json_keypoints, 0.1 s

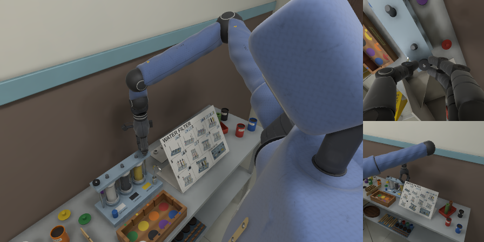R 652 -393 1061, 0 0 -100, 65 -76 0, 20, tips 0 -22 176, 15 20 177, -15 20 177. Base. Camera 148 291 1822, 34 -74 -58, -91 -42 2
{"arm": {"points": [652.0, -393.2, 1181.3, 638.8, -378.0, 1061.3, 664.7, -407.9, 1061.2], "thumb": [0.0, -22.2, 176.2], "index": [15.2, 19.8, 177.4], "middle": [-15.2, 20.0, 177.5]}, "base": [0.0, 0.0, 0.000]}

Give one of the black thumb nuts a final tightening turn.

{"arm": {"points": [652.9, -393.4, 1181.2, 647.4, -382.3, 1061.3, 657.9, -403.7, 1061.2], "thumb": [0.0, -9.8, 171.7], "index": [15.2, 10.2, 174.7], "middle": [-15.2, 10.5, 174.9]}}
